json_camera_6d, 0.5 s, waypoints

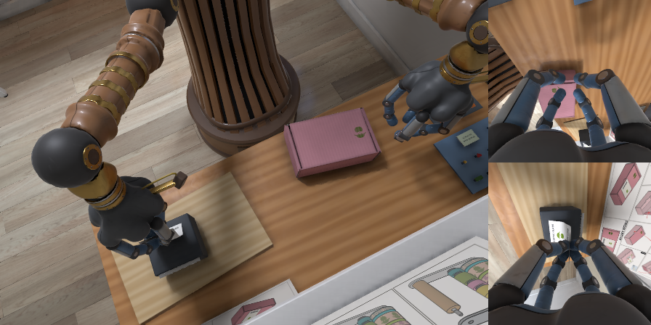R -184 157 626, 19 58 79, -39 79 -48, 2, tips 0 -11 179, 11 0 179, 0 11 178, -12 0 178. L 378 -88 701, -1 42 91, 84 50 -22, 30, tips 0 25 179, 25 0 179, 0 -25 179, -25 0 179. Base. Camera 1601, -7 -33 -94
{"right": {"position": [-0.184, 0.157, 0.626], "rotation": [0.901, 0.218, -0.375, -0.390, 0.786, -0.480], "gripper": 0.002, "thumb": [0.000, -0.011, 0.179], "index": [0.011, 0.000, 0.179], "middle": [0.000, 0.011, 0.178], "ring": [-0.012, 0.000, 0.178]}, "left": {"position": [0.378, -0.088, 0.701], "rotation": [0.548, -0.756, 0.357, 0.836, 0.503, -0.219], "gripper": 0.030, "thumb": [0.000, 0.025, 0.179], "index": [0.025, 0.000, 0.179], "middle": [0.000, -0.025, 0.179], "ring": [-0.025, 0.000, 0.179]}, "base": [0.000, 0.000, 0.000]}

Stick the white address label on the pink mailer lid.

{"right": {"position": [-0.188, 0.147, 0.611], "rotation": [0.904, 0.228, -0.361, -0.386, 0.799, -0.461], "gripper": 0.000, "thumb": [0.000, -0.002, 0.175], "index": [-0.002, -0.001, 0.171], "middle": [0.000, 0.000, 0.172], "ring": [0.000, 0.000, 0.171]}, "left": {"position": [0.379, -0.087, 0.701], "rotation": [0.548, -0.756, 0.357, 0.836, 0.503, -0.219], "gripper": 0.030, "thumb": [0.000, 0.025, 0.179], "index": [0.025, 0.000, 0.179], "middle": [0.000, -0.025, 0.179], "ring": [-0.025, 0.000, 0.179]}, "base": [0.000, 0.000, 0.000]}
